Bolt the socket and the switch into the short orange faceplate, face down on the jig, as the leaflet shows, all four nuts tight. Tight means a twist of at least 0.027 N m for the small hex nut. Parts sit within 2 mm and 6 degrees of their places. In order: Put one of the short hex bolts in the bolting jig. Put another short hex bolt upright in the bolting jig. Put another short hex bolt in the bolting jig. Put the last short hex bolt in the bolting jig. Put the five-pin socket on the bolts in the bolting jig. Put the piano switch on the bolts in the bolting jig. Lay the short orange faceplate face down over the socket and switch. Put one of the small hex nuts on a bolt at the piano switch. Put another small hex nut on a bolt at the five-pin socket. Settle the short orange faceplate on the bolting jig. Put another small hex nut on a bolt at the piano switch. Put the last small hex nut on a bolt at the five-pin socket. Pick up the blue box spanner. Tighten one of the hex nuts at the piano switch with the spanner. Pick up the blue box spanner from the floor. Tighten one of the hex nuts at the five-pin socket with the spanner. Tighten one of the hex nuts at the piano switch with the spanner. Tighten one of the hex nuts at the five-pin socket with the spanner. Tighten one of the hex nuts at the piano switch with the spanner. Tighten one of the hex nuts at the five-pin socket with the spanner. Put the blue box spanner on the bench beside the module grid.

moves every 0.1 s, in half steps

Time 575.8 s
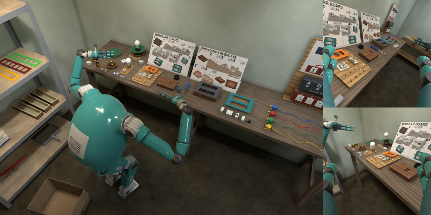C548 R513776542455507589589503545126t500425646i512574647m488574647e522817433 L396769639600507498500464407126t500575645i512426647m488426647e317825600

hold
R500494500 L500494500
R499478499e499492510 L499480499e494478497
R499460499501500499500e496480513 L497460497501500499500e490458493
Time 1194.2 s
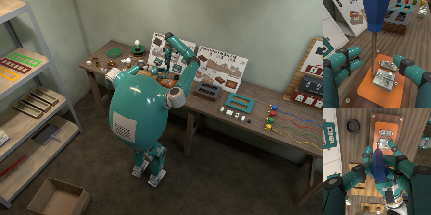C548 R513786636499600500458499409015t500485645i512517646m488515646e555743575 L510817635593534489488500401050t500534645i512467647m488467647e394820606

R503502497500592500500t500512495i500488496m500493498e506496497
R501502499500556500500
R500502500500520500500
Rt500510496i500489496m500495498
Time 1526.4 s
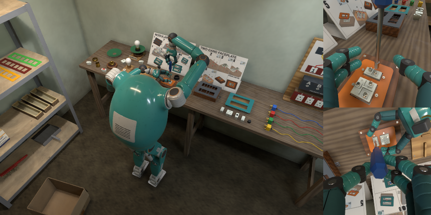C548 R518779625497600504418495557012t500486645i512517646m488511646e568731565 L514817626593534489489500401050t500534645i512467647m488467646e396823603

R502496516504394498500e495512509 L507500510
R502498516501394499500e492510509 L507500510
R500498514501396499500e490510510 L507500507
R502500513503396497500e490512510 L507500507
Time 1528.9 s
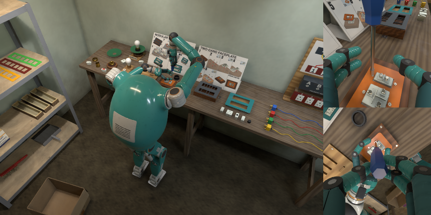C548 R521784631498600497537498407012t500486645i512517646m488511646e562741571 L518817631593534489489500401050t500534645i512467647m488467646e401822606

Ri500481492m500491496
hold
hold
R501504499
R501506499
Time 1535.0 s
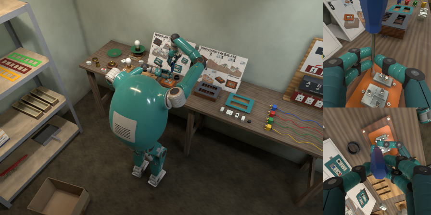C548 R521786631494600499423494436012t500486644i512517646m488511646e565741570 L518817631593534490489500401002t500504643i512485647m488485646e400823606

hold
R501502501
hold
R501502501500504500500
R503502500499524501500
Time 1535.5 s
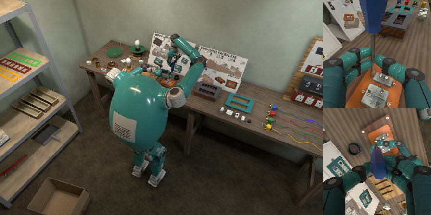C548 R521786631494600499420494441012t500486644i512517646m488511646e565741570 L518817631593534490489500401002t500504643i512485647m488485646e400823606

R504502501499542501500
R503502503500532500500
R501502501
hold
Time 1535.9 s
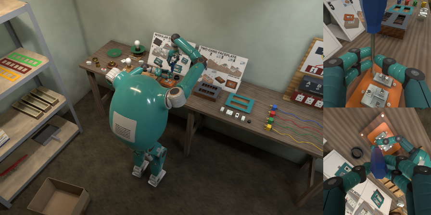C548 R522786632493600500409494458012t500486644i512517646m488511646e565741570 L518817631593534490489500401002t500504643i512485647m488485646e400823606

hold
hold
hold
R501502501500524500500
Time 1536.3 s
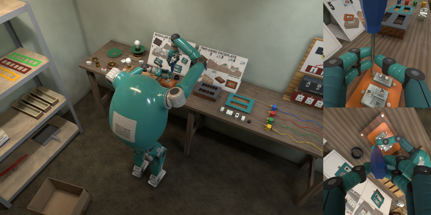C548 R522786632493600500409494458012t500486644i512517646m488511646e565741570 L518817631593534490489500401002t500504643i512485647m488485646e400823606

R504502501499544501500e504494496
R503502500499532501500
hold
hold
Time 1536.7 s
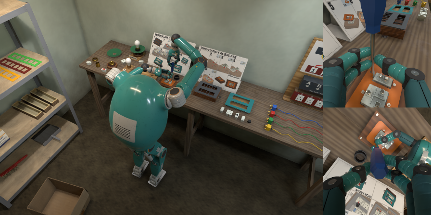C548 R522786632493600500403493478012t500486644i512517646m488511646e566740569 L518817631593534490489500401002t500504643i512484647m488485646e400823606

R501502501500524500500
R503502500500544500500
R503502500500532500500
hold
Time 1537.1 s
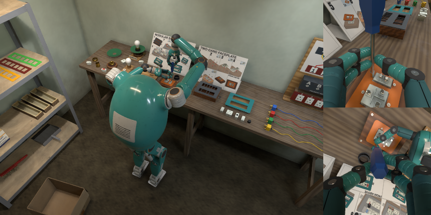C548 R522786632493600501400493498012t500486644i512517646m488511646e566740569 L518817631593534490489500401002t500504643i512484647m488484647e400823606

hold
hold
hold
hold
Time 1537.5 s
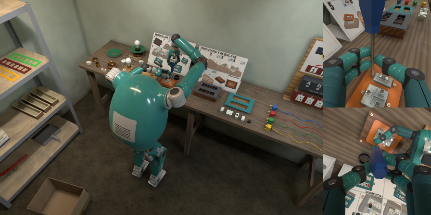C548 R522786632493600501400493499012t500486644i512517646m488511646e566740569 L518817631593534490489500401002t500504643i512484647m488484647e400823606

hold
hold
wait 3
R501502501500524500500
R503502500500544500500
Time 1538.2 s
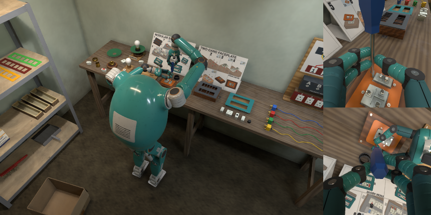C548 R522786632493600501400493501012t500486644i512517646m488511646e566740569 L518817631593534490489500401002t500504643i512484647m488484647e400823606

R503502500500534500500
hold
hold
hold
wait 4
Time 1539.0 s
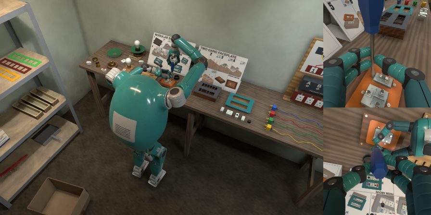C548 R522786632493600502402493519012t500486644i512517646m488511646e567740568 L518817631593534490489500401003t500504643i512484647m488484647e400823606

hold
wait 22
R503502500500512500500
R503502500500520500500
Re501494499
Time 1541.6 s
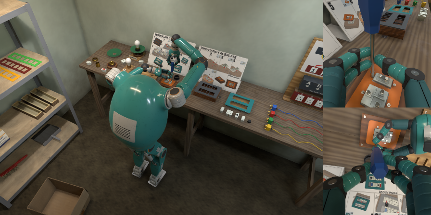C548 R523786631494600503404493526012t500486644i512517646m488511646e567740568 L518817631593534490489500401003t500504643i512484647m488484647e400823606

R501502501500506500500
hold
hold
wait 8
R501502501501490499500
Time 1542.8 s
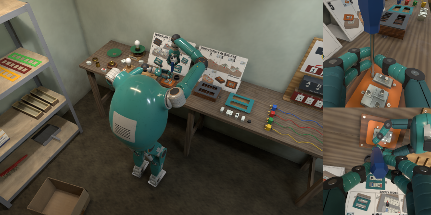C548 R523786631493600502404493527012t500486644i512517646m488511646e567739568 L518817631593534490489500401003t500504643i512484647m488484647e400823606

R501502501501480499500
R501502501500484500500
hold
hold
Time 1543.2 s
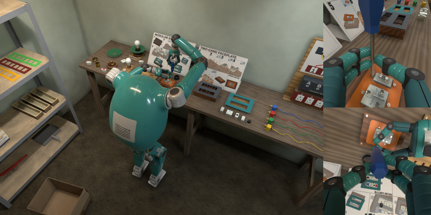C548 R522786632493600502402493517012t500486644i512517646m488511646e567739568 L518817631593534490489500401003t500504643i512484647m488484647e400823606

hold
L499500499t500501500i500507498m500505499
L500500503500502500500t500509502i500499499m500499500
Lt500522502i500488499m500489500
L500500500t500527502i500483500m500483500
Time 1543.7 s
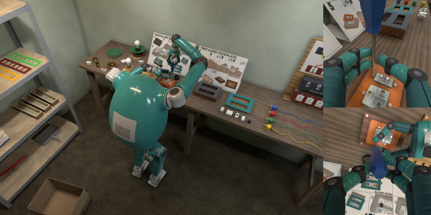C548 R523786632493600502402493517012t500486644i512517646m488511646e567739568 L518817631593534489488500401013t500512645i512483647m488482647e401822607

Lt500522501i500484500m500484500
Lt500512500m500491500
hold
hold
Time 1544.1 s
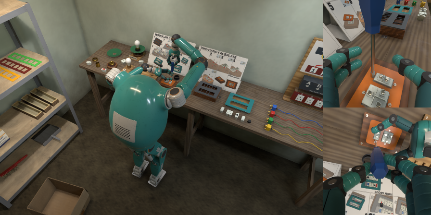C548 R523786632493600502402493517012t500486644i512517646m488511646e567739568 L518817631593534489488500401049t500533646i512467647m488468647e401822607

R500498500500498500500
R500492500500496500500
R500484500
R500478500501496499500 L500500500
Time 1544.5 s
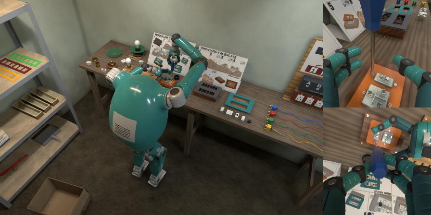C548 R523785632493600502401493515012t500486645i512517646m488511646e567739568 L518817631593534489488500401049t500534646i512467647m488468647e401822607

R499478501501476499500
R496480502501450499500
R492488500501432499500 L499502501
R487496499503422497500e489496506 L494502503
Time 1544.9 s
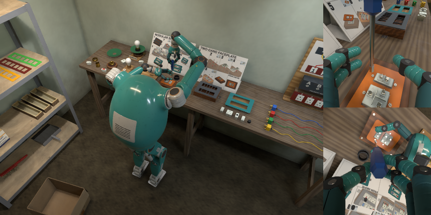C548 R522781632493600502401494490012t500486645i512517646m488511646e565738569 L518817631593534489488500401049t500534646i512467647m488468647e401822607

R483500500503416497500e486498509 L490500504
R480498503503416497500e482500510 L487500507
R479500508501416499500i500480491m500493498e479504513 L485502507
R476496508503416500500e476502513 L483500509
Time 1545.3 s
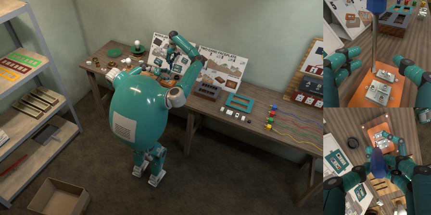C548 R518780632494600500431496428011t500486645i512517646m488511646e561737571 L516817632593534489488500401049t500534646i512467647m488468647e399822607

R478498506501416499500e476504513 L483502509
R479496508503416497500e475496512 L485498510
R480502506501416499500 L483504509
R485498505501416499500 L486500509
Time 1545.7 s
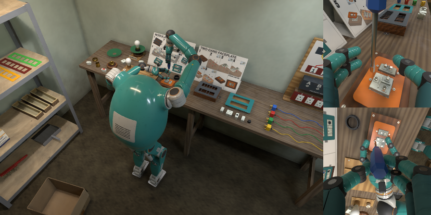C548 R513780634496600498487497401011t500485645i512517646m488511646e556738574 L512817634593534489488500401049t500534646i512467647m488468647e396821606

R490498502501416499500 L492500506
R494500500503424500500 L494500503
R497500500503452500500
hold
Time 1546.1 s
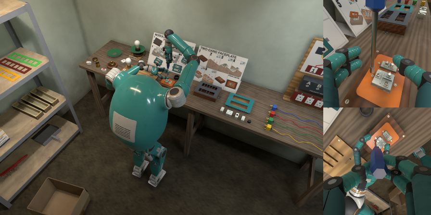C548 R512780634497600498538499407011t500485645i512517646m488511646e554739575 L510817635593534489488500401049t500534646i512467647m488468647e395821606

R500500500500498500500
hold
hold
hold
R503508503497498500500
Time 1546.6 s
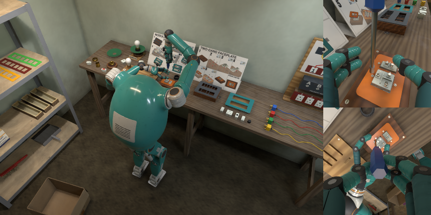C548 R512780634497600497539499408011t500485645i512517646m488511646e554739575 L510817635593534489488500401049t500534646i512467647m488468647e395821606

R506516506496498502500
R506520506496498502500
R503516503
R500512500
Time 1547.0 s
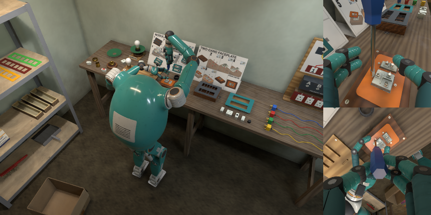C548 R512784635496600495540497408011t500485645i512517646m488511646e553741576 L511817635593534489488500401049t500534646i512467647m488468647e395821606

R500508500
hold
hold
hold
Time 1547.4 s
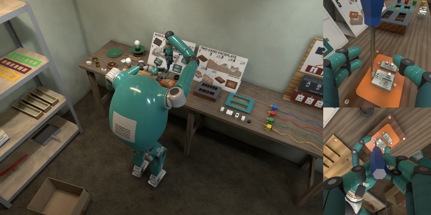C548 R512784635496600495540497408011t500486645i512517646m488511646e553741576 L510817635593534489488500401049t500534646i512467647m488468647e395821606

L499500501
hold
hold
hold
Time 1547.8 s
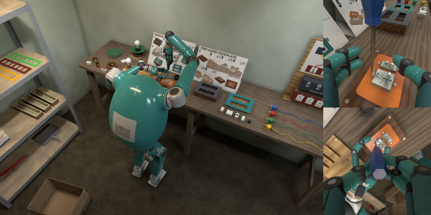C548 R512784635496600495540497408011t500486645i512517646m488511646e553741576 L510817635593534489488500401049t500534646i512467647m488468647e395821606

hold
hold
R501500499
R501498499
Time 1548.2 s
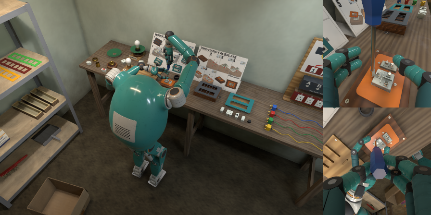C548 R513784635496600495540497408011t500485645i512517646m488511646e554741576 L510817635593534489488500401049t500534646i512467647m488468647e395821606

hold
R501498501
hold
hold
hold
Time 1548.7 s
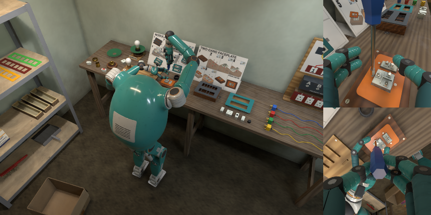C548 R513784635496600495540497408011t500485645i512517646m488511646e554741576 L510817635593534489488500401049t500534646i512467647m488468647e395821606

R500504500
R500506500
R500506500
hold
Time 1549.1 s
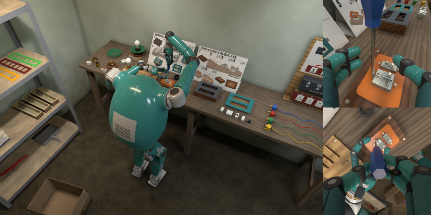C548 R513785635496600495540497408011t500485645i512517646m488511646e554742576 L510817635593534489488500401049t500534646i512467647m488468647e395821606

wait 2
R500502500
R500504500
R500506500
R500504500500506500500
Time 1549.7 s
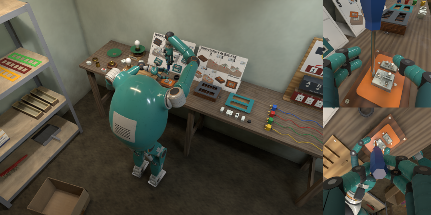C548 R513785635496600495540497408011t500485645i512517646m488511646e554742576 L510817635593534489488500401049t500534646i512467647m488468647e395821606

R500502500500540500500e506494497
R500502503499576501500
R502502504499594501500
R502502504499598501500
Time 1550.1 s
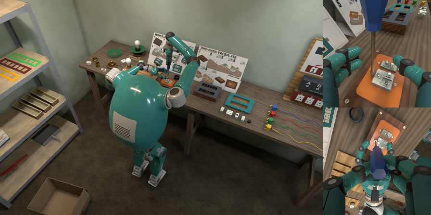C548 R513786635494600496494496400011t500485645i512517646m488511646e555742575 L510817635593534489488500401049t500534646i512467647m488468647e395821606

R503500503499598501500e510494496
R503498503499590501500
R501498501499554501500
R500500500499520501500
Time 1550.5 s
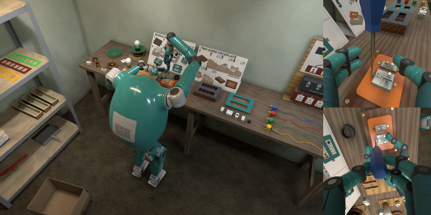C548 R513786636493600499439495421011t500485645i512517646m488511646e557741574 L510817635593534489488500401049t500534646i512467647m488468647e395821606

Ri500481492m500492497
hold
hold
R500502500500500500500
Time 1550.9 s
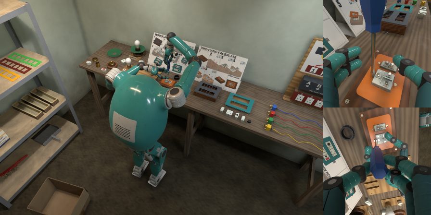C548 R513786636492600499437494423011t500485645i512517646m488510646e557741574 L510817635593534489488500401049t500534646i512467647m488468647e395821606

R500504500500502500500
hold
hold
hold
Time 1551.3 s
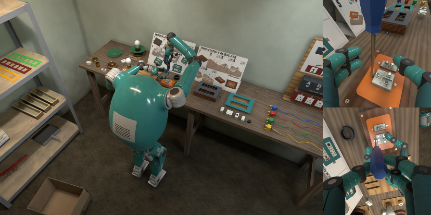C548 R513786636492600499436494423011t500485645i512517646m488510646e557742574 L510817635593534489488500401049t500534646i512467647m488468647e395821606

Lt500495500i500505500m500505500
hold
Lt500495500i500505500m500505500
Lt500495500i500505500m500505500
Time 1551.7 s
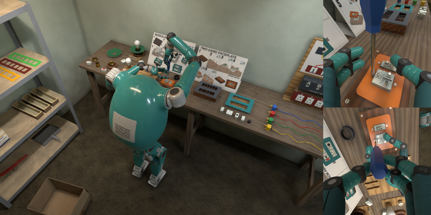C548 R513786636492600499436494423011t500485645i512517646m488510646e557742574 L510817635593534489488500401040t500529646i512471647m488472647e395821606

Lt500495500i500505500m500505500
Lt500495500i500505500m500505500
Lt500495500i500505500m500505500
Lt500495500i500505500m500505500
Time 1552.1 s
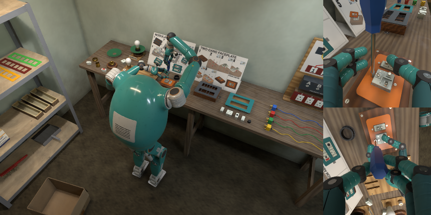C548 R513786636492600499436494423011t500485645i512517646m488510646e557742574 L510817635593534489488500401028t500523646i512477647m488478647e395821606

Lt500495500i500505500m500505500
Lt500495500i500505500m500505500
Lt500495500i500505500m500505500
Lt500495500i500505500m500505500
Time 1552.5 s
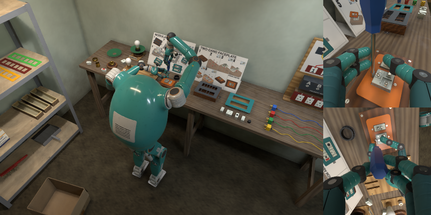C548 R513786636492600499436494423011t500485645i512517646m488510646e557742574 L510817635593534489488500401017t500517646i512483647m488483647e395821606

Lt500495500i500505500m500505500
Lt500495500i500505500m500501500
Lt500495500i500501500
Lt500495500
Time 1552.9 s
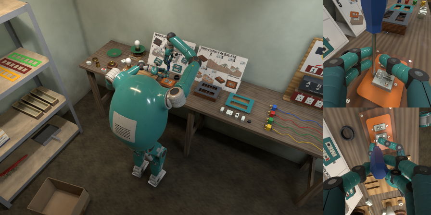C548 R513786636492600499436494423011t500485645i512517646m488510646e557742574 L510817635593534489488500401009t500511646i512485647m488484647e395821606

Lt500495500m500500499
Lt500495500
Lt500498499i500504499m500504499
Lt500497497i500507497m500507498
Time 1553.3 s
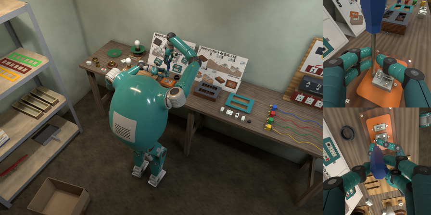C548 R513786636492600499436494423011t500485645i512517646m488510646e557742574 L510817635593534489488500401004t500506645i512485647m488484647e395821606

Lt500497497
Lt500496498i500507498m500507498
Lt500497499
hold
L500500497
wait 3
L498500493
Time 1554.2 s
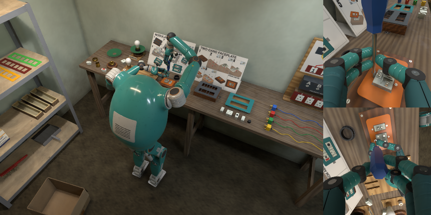C548 R513786636492600499436494423011t500485645i512517646m488510646e557742574 L510817636593534489489500401001t500505644i512487647m488486646e395821606

L500500489
L500500489
Li500507497
Lt500499500i500508497
Lm500508498
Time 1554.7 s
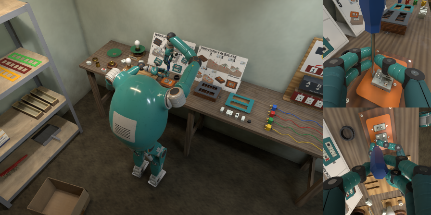C548 R513786636492600499436494423011t500486645i512517646m488510646e557742574 L510817635593534490489501401002t500504643i512485647m488485647e394821606

R500502500500504500500 Li500509497
R501502501500522500500 Lm500508497
R501502501500536500500
R501502501500528500500
